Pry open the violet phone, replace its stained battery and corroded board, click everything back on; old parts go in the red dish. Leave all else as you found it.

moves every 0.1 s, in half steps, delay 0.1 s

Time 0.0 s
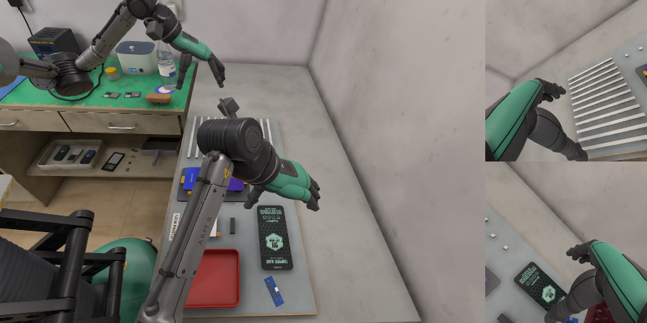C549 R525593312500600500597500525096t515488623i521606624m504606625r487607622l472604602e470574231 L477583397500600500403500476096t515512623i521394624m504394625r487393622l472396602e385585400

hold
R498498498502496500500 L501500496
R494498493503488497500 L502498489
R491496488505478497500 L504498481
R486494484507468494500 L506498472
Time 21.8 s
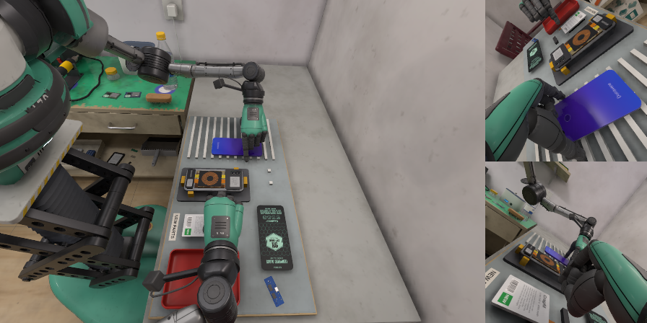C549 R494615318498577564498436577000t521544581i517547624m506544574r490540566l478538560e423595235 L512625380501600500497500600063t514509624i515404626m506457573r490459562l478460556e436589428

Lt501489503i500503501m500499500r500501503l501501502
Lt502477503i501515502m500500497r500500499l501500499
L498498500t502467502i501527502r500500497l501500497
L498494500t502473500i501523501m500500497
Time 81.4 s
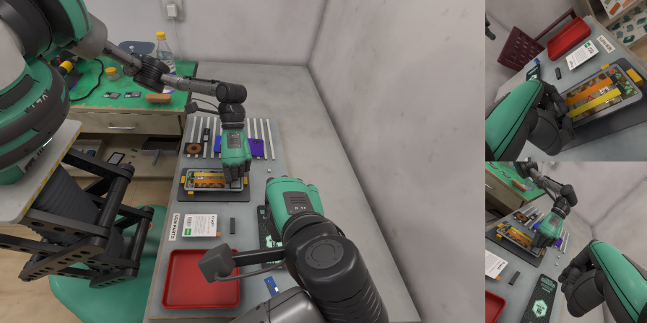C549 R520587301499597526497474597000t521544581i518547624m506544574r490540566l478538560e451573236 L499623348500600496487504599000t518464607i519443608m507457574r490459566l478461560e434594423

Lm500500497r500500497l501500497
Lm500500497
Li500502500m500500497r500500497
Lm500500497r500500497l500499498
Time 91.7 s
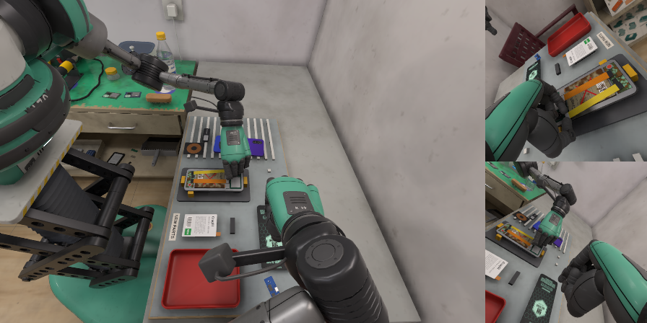C549 R520587301499597526497474597000t521544581i518547624m506544574r490540566l478538560e451573236 L499624351500600497484503599000t518465606i519443607m507456572r490460564l479460558e432594426

Lm500500497r500500497l500500498
L498504502m500500497r500500497l500500498
Lm500500497r500500497l500500498
hold
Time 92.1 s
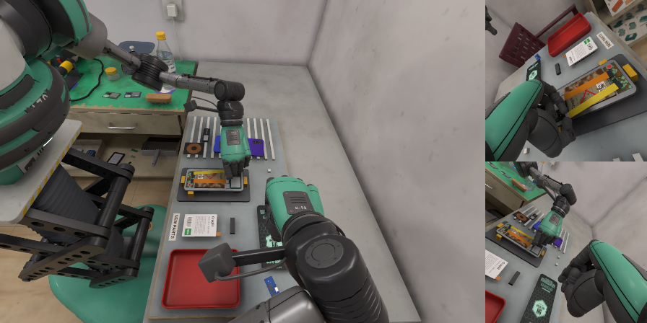C549 R520587301499597526497474597000t521544581i518547624m506544574r490540566l478538560e451573236 L499624351500600497484503599000t518465606i519443607m507456569r490460561l479460555e432593426

L498502502m500500497r500499497l500499498
L498500502
L500498502m500500497l500499498
L500494502
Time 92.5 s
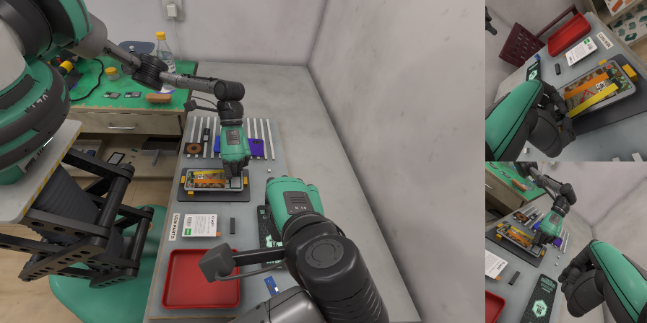C549 R520587301499597526497474597000t521544581i518547624m506544574r490540566l478538560e451573236 L499624351500600497484503599000t518465606i519443607m507456565r490459558l479459553e432593426

L500490500m500499498r499499499l500499498
L500488500t500496498i501504498
L500484500t500497499i501502499m500499501r499498500l501500500
L500482500m500500502r500499501l501501502
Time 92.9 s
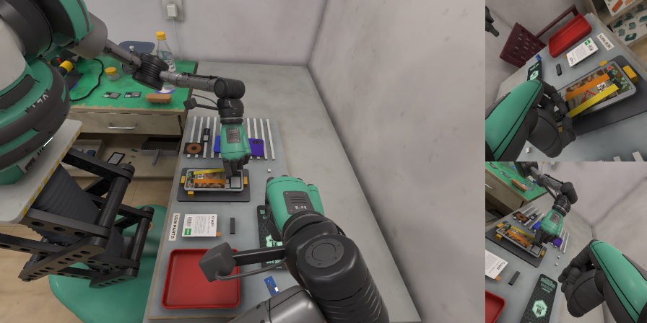C549 R520587301499597526497474597000t521544581i518547624m506544574r490540566l478538560e451573236 L499622351500600497484503599001t518465606i519443608m507455563r490458556l478458551e433593426

Li500502499m500501503r500500502
Ll500501502
hold
hold
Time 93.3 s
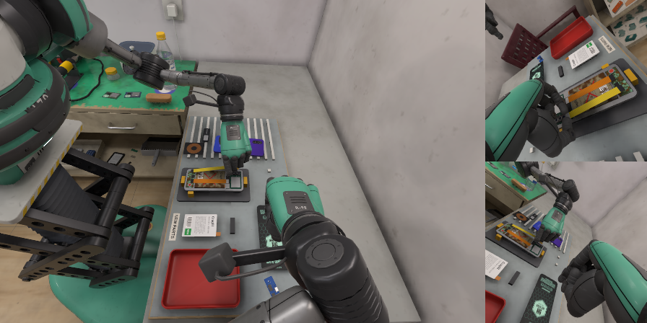C549 R520587301499597526497474597000t521544581i518547624m506544574r490540566l478538560e451573236 L499620351500600498484502599000t518465606i519443608m507456566r490458558l479459553e434593426

L510494516500504500500
L522490536500506500500
L537492558500510500500
L546496574500514500500
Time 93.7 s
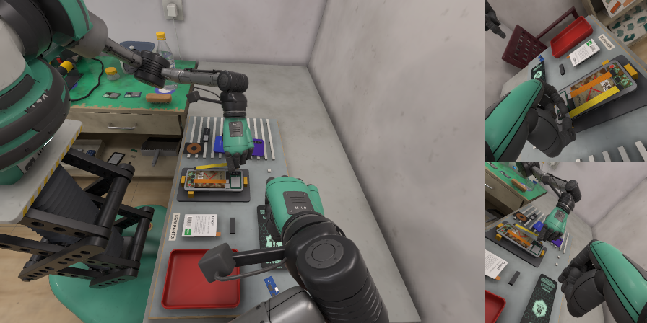C549 R520587301499597526497474597000t521544581i518547624m506544574r490540566l478538560e451573236 L502619356500600497487503599000t518465606i518443608m507456566r490458559l478460553e435590427

L552498583500516500500
L552502583500516500500
L551508583500516500500
L547516578502516500500
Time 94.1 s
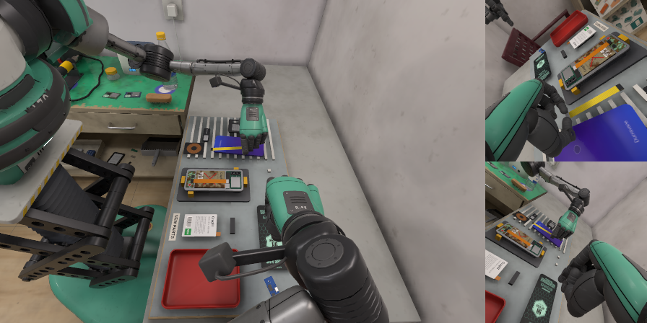C549 R520587301499597526497474597000t521544581i518547624m506544574r490540566l478538560e451573236 L513619374500600497499503600000t518465606i518443608m507456566r490458559l478460553e441585428

L532526553502512500500
L516532525t500497498i501503498m500500501
L504522509502502500500i501503499
hold
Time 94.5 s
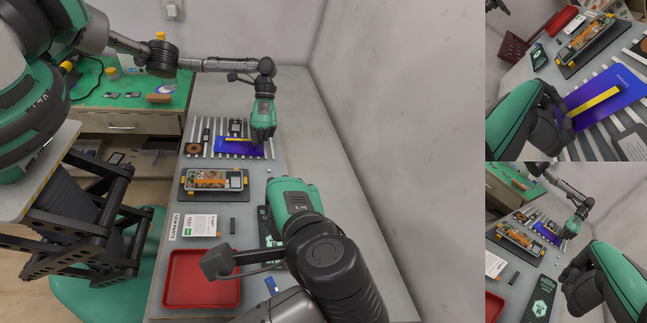C549 R520587301499597526497474597000t521544581i518547624m506544574r490540566l478538560e451573236 L519624384499600497506503600000t518465606i519443608m507456566r490458559l478460553e444583427

Lt500498499r500500501
L500500498500500500500
L500500500
hold
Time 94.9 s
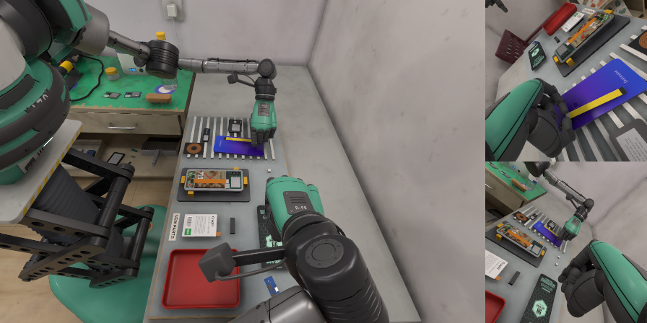C549 R520587301499597526497474597000t521544581i518547624m506544574r490540566l478538560e451573236 L520625384500600498506502600000t517465606i519443608m507456567r490458559l478460554e444583426

hold
hold
L498504500
L498510502500502500500
L498510502
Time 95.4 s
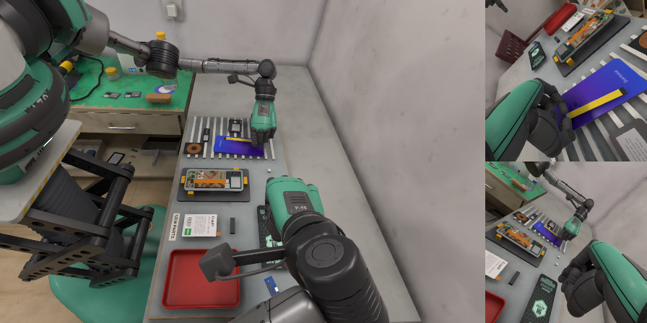C549 R520587301499597526497474597000t521544581i518547624m506544574r490540566l478538560e451573236 L519625384500600498506502600000t517465606i519444608m507456567r490458559l478460554e444583426

L498506500
hold
hold
L500500500i500502499
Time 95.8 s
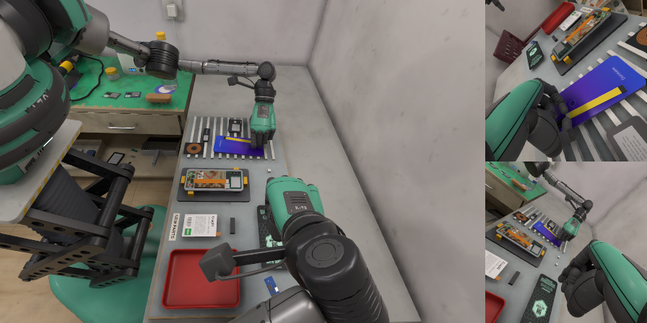C549 R520587301499597526497474597000t521544581i518547624m506544574r490540566l478538560e451573236 L519626384500600498507503600000t517465606i519444608m507456567r490458559l478460554e444583426

Lt500499500i500501500
Lt500501500i500499500
Lt500502500i500498500
Lt500503500i500497500
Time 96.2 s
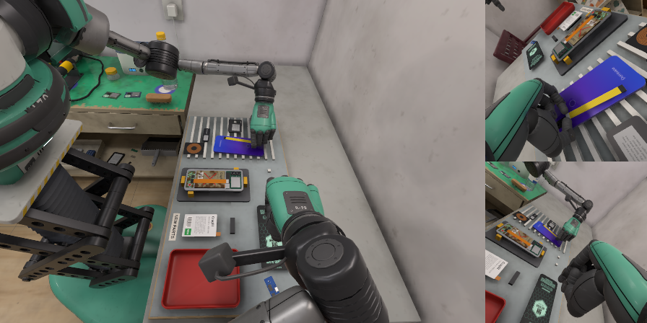C549 R520587301499597526497474597000t521544581i518547624m506544574r490540566l478538560e451573236 L519627384500600498507502600001t517465606i519443608m507456567r490458559l478460554e444583426

Lt500503500i500497500
Lt500503500i500497500
hold
hold
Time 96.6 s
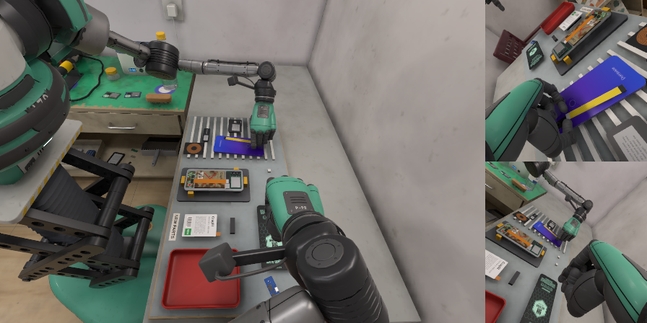C549 R520587301499597526497474597000t521544581i518547624m506544574r490540566l478538560e451573236 L519627384500600498507502600006t517469606i519440608m507456567r490458559l478460554e444583426

hold
L497478497
R498500502 L490458490500498500500
R488510513504500501500 L465456469500496500500t500499500i499499500m500500503r500500502l500500502
R478524529510500500500 L437468446500496500500m500500505r500502503l500501504
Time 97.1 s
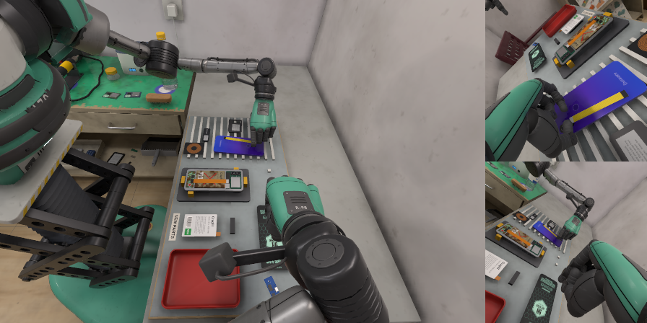C549 R520587301499597526497474597000t521544581i518547624m506544574r490540566l478538560e451573236 L518622383500600498506502600007t517469606i519439608m507456567r490458559l478460554e444583427

R467538546516500501500 L424482432502496500500m500500506r500502504
R457550558522500499500 L421492429502496500500r500502503l501501503
R455556565525500501500 L421498429500496500500m499500503r500500502
R455556565525500501500 L421498429500494500500r500500502l501500502
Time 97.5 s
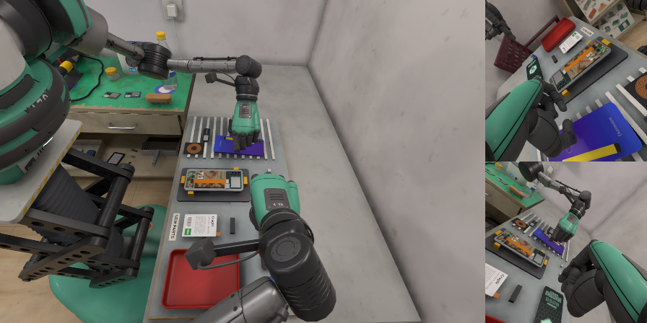C549 R513595311499593537497463593000t521544581i518547624m506544574r490540566l478538560e445581237 L503618370500600499503501600006t517468606i518438608m507456573r490460563l478461558e435587431

R455556565523500501500 L421498429
R453556565523502501500 L421498429500496502500l500500501
R453556565524502499500 L421500429500496502500
R456556563522500499500 L424500430500496500500
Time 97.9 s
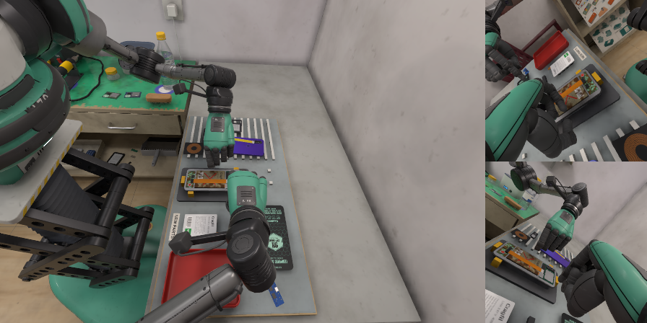C549 R502609328498584554498446584000t521544581i518547624m506544574r490540566l478538560e434594242 L484618353500600500499500600006t517468606i518438608m506457574r490460565l479461560e427593431

R467548546518500500500 L442504447
R480538529513500501500 L462508467500498500500
R490526512 L483506485
R497518505
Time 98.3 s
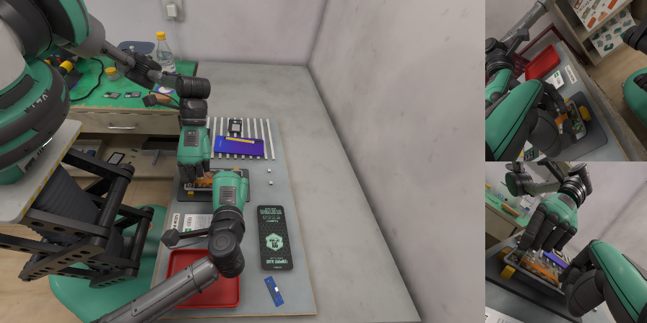C549 R496618337498577564498436577000t521544581i518547624m506544574r490540566l478538560e428600246 L473619343500600501497499600006t517468606i518438608m506457574r490460565l478461560e425595429

R500514498e499498496
R497512497 L500500500
R497514497
R498516498500500500500i500498499
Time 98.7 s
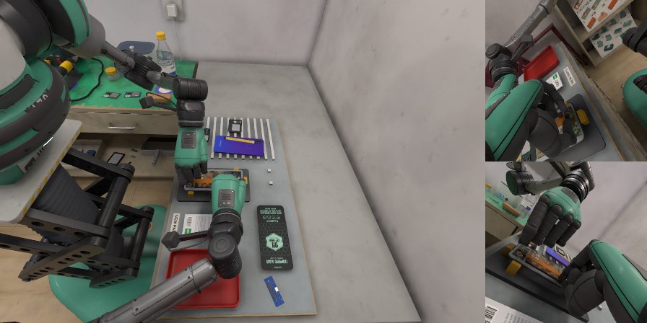C549 R496620337498577564498436577000t521544581i517549625m506544574r490540566l478538560e428600246 L473619343500600500497500600006t517468606i518438608m506457574r490460565l479461560e425595429

R498516500
Ri500497499
Ri500494498
Ri501494498
Ri501493498 L502502502
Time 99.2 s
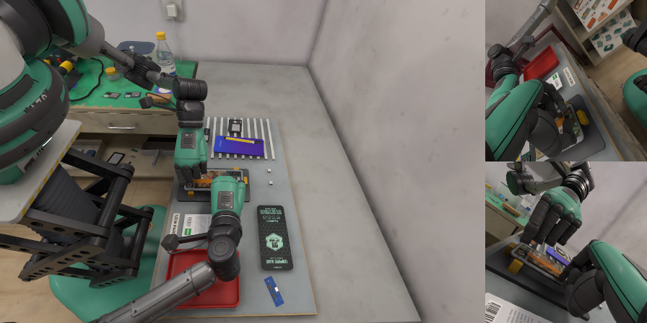C549 R496621336498576565498435576000t521544581i517552626m506544574r490540566l478538560e428600246 L473619343500600500497500600006t517468606i518438608m506457574r490460565l479461560e425595429

L503512503
Ri501493498 L503522503498500502500
Ri501492497 L503524503
L502518502
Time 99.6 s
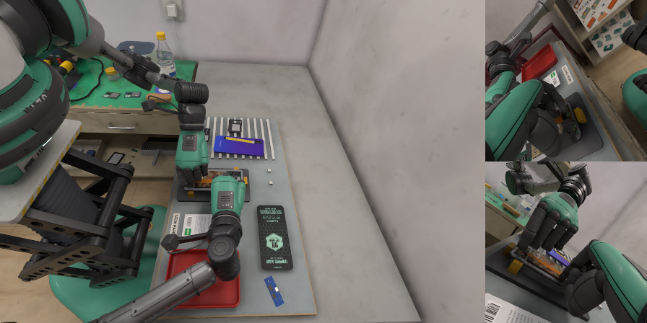C549 R496620336498576565498435576000t521544581i517551625m506544574r490540566l478538560e428600246 L473622343499600500497500600006t517468606i518438608m506457574r490460565l479461560e424596429

Ri501492497 L502512500
L500508500
Ri501491497
hold
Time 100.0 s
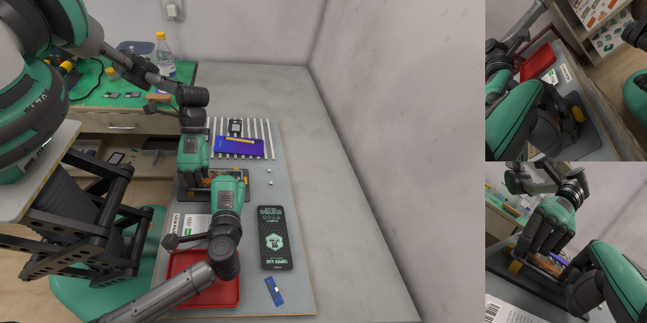C549 R496620336499576565497435576000t521544581i517551625m506544574r490540566l478538560e428600246 L473624343500600499497501600005t517468606i518439607m506457574r490460565l479461560e423596429

Li499499502
Ri502490496
Lt500498500i499501502
Ri502490496 Lt500495500i500504501
hold
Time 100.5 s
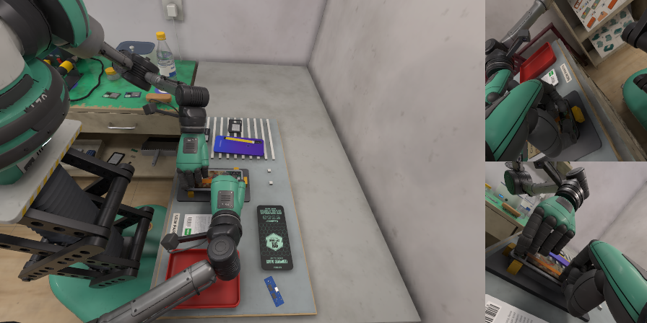C549 R496620336499576565497435576000t521544581i517550625m506544574r490540566l478538560e428600246 L473624343500600499497501600004t517467606i518439607m506457574r490460565l478461560e423596429

Ri501491497 Li500504500
Lt500502500i500504501
Ri502489496 Lt500503500i500504501
Li500504501
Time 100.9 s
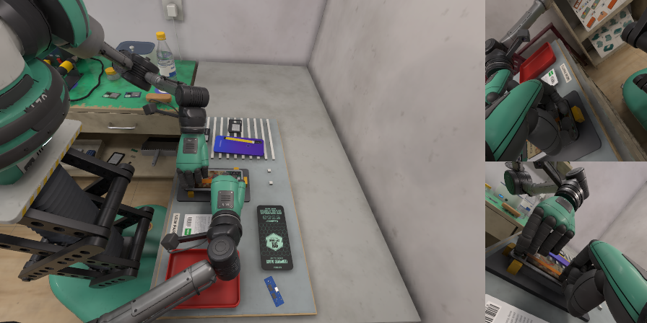C549 R496620336499576565497435576000t521544581i517550625m506544574r490540566l478538560e428600246 L473624343500600499497501600000t517465606i519443608m506457574r490460565l479461560e423596429

Ri502489495 Li500505500
Ri501489495 Lt500498499i500502499
Ri501488495 Lt501493497i501506496m500500498r500499499l500500498
Ri503486494 Lt502488494i503510493m500500497r500500497l501500497
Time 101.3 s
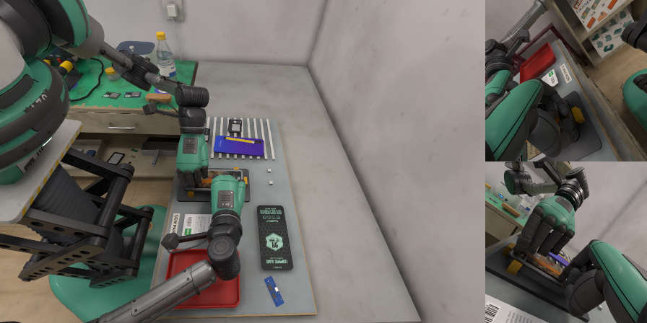C549 R496620337499576565497435576000t521544581i517550625m506544574r490540566l478538560e428600246 L473624343500600499497501600001t517467606i519445608m506457574r490460565l479461560e423596429

Lt502486493i503514491m500500497r500500497
Ri502487495 Lt502486492m500500497r500500497l501499497
Lt502485492i503515490m500500497r500500497
Lm500500497l501499498
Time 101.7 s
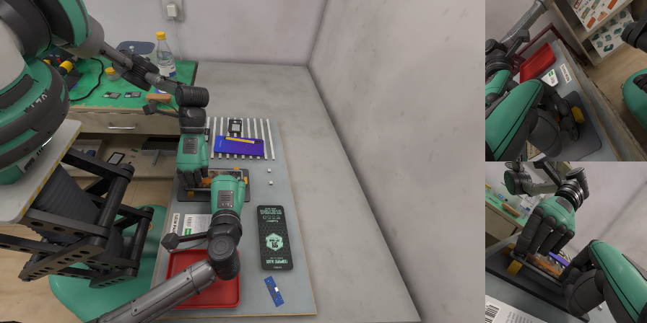C549 R496620337499576565497435576000t521544581i517549625m506544574r490540566l478538560e428600246 L473624343500600499497501600000t517465606i519445608m506456570r490460562l479460556e423596429

Lm500500497r500500497l500500498
hold
Lm500500497r500499497l500500498
L500504502
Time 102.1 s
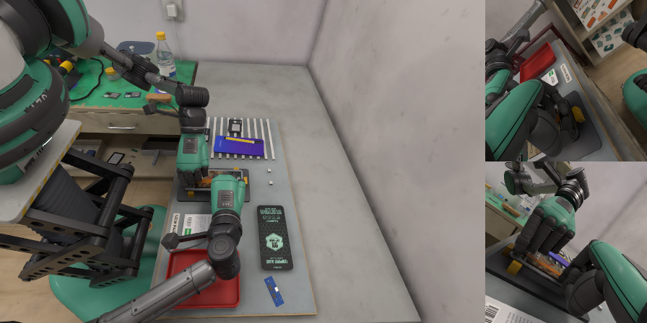C549 R496620337499576565497435576000t521544581i517548625m506544574r490540566l478538560e428600246 L473624343500600499497501600000t518464606i519445608m506456566r490460558l479460553e423596429

L500502502m500500497l500499498
L500500502
L500498502m500499498r500499499l500499499
hold
L502496502
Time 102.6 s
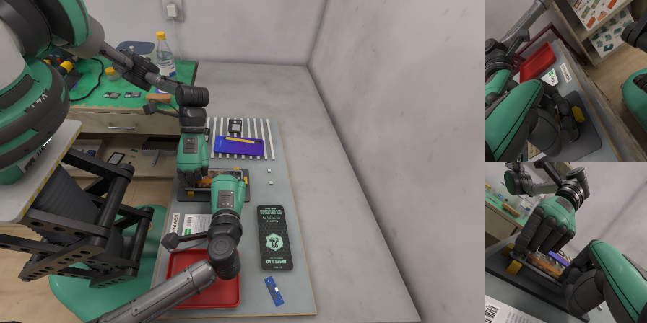C549 R496620337498576565497435576000t521544581i517548625m506544574r490540566l478538560e428600246 L473624343500600499497501600000t518464606i519445609m506456563r490459557l478459551e423596429

L502494502r499499499l500499500
hold
L500496502
Lt502490494i502512492m500499500r500499499
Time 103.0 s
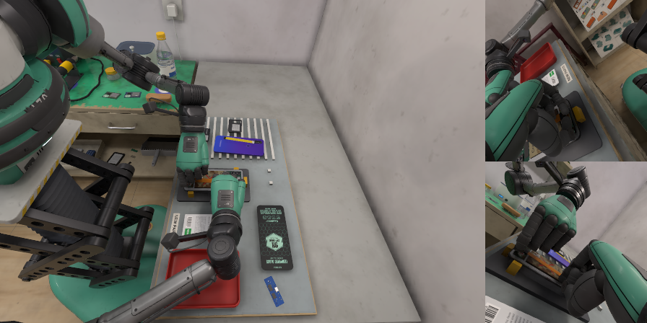C549 R496620337499576565497435576000t521544581i517548625m506544574r490540566l478538560e428600246 L473623343500600500497500600000t517464606i519445609m506455563r490458556l478458551e424596429

hold
Lr500499500
Lt500494496i501508495
Li502508495
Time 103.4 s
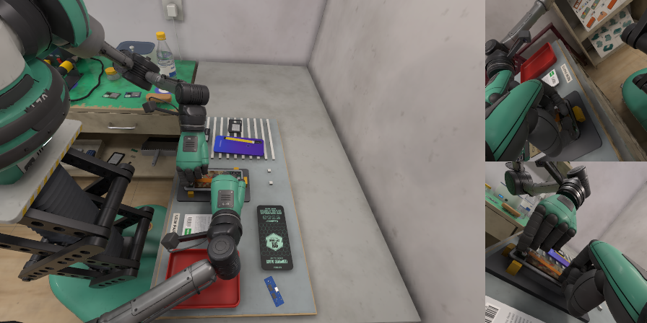C549 R496620337499576565497435576000t521544581i517548625m506544574r490540566l478538560e428600246 L473623343500600500497500600000t518464606i519445608m506455562r490457556l478458551e424596429

Lt500494497i501507496
L502502498t500495498i501506497
L502504498i501505497
L502504500t500496498
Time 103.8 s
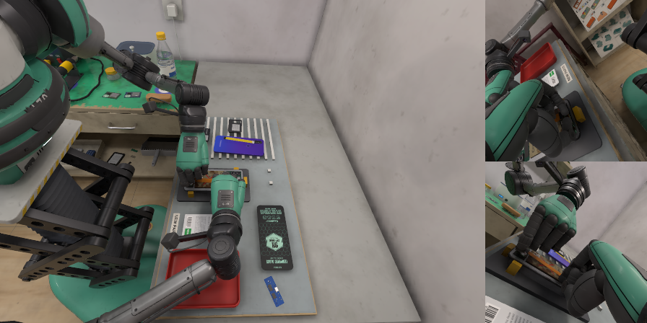C549 R496620337499576565497435576000t521544581i517548625m506544574r490540566l478538560e428600246 L473623343500600500497500600000t518465606i519446608m506455563r490457556l478458551e424596429

L502504502i501504497m500501501
Lr500501501l501501501
Li501504498m500501502
Lt500497498r500501502
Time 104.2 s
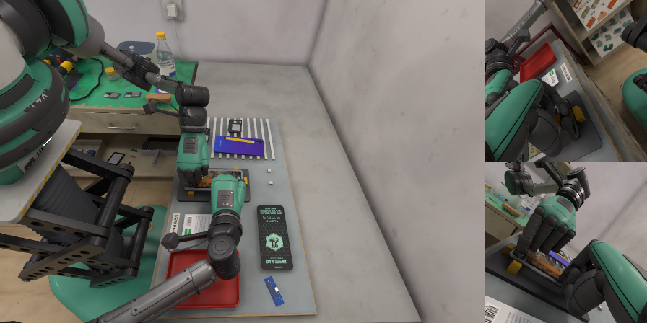C549 R496620337499576565497435576000t521544581i517548625m506544574r490540566l478538560e428600246 L473624343500600500497500600000t517465606i519445608m506456563r490457557l478458552e424596429

L500502500t500498499m500500502l500500501
Li500503499
Lt500499500i500501500m500500499r500500499
Lt500501500i500499500m500500499l500500499
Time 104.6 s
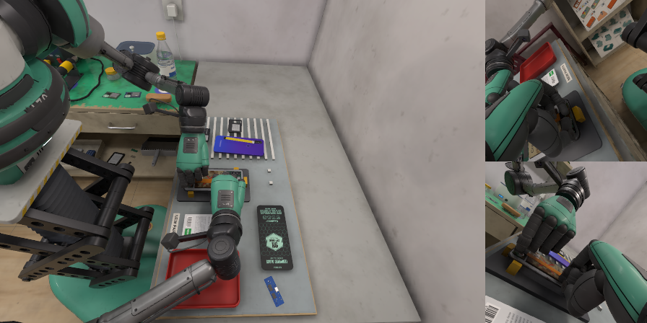C549 R496620337499576565497435576000t521544581i517548625m506544574r490540566l478538560e428600246 L473624343500600500497500600000t517465606i519445608m506456565r490458558l478459553e424596429

Lt500502500i500498500
Lt500503500i500498500
Lt500503500i499497500
L502500500t500503500i499495500
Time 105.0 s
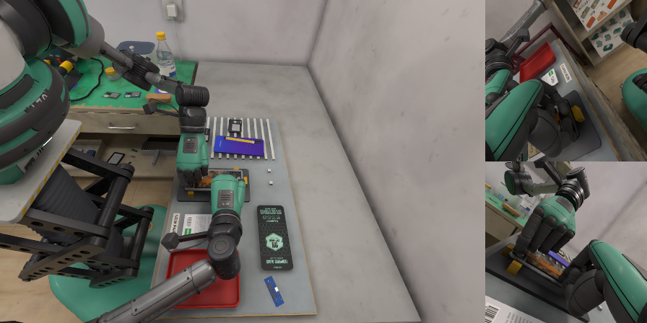C549 R496620337499576565497435576000t521544581i517548625m506544574r490540566l478538560e428600246 L473624343499600500497500600002t517467606i519444608m506456564r490458557l478459552e423596429

Lt500501500
Li500496500
Li500497500
Li500497501
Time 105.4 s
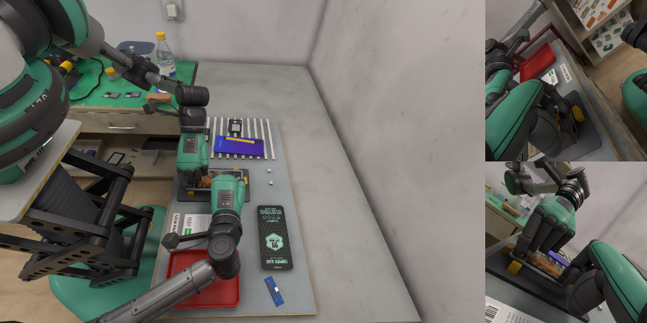C549 R496620337499576565497435576000t521544581i517548625m506544574r490540566l478538560e428600246 L473624343500600500497500600006t517468606i518439607m506456564r490458557l478459552e423596429

Li500498501
Li500499501
hold
Li500499501
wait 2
R500502500 L502492500i499499501m500501510r500502509l501502508
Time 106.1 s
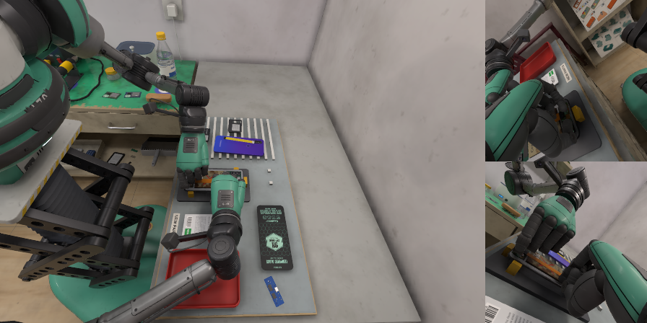C549 R496620337499576565497435576000t521544581i517548625m506544574r490540566l478538560e428600246 L473624343500600500497500600006t517468606i519439608m506456564r490458557l478459552e423596429

R502484500496500501500 L502484500500496500500
R509462492492500500500 L503486495500486498500t500499500i499499500m500501507
R514444481488500501500 L503492493498474498500i500500499m500500502
R527438462484500499500i500501500 L502494491498468498500i500501499m500499501
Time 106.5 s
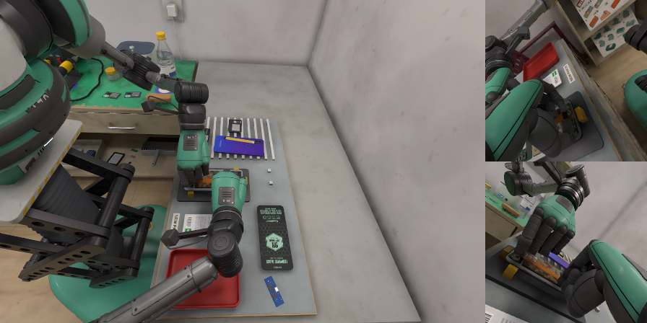C549 R497615335498579562498438579000t521543580i518542622m506544574r490540566l478538560e431597243 L474621343500600499490501600005t517468606i518438608m506457573r490460566l479461560e422596430

R537440445479500498500i500502501 L502496491498468498500
R545444435477500499500i500502501 L502496491498468498500
R547448433478500501500 L502496491498468500500
R547450433478500501500i499502501 L502496491498468500500
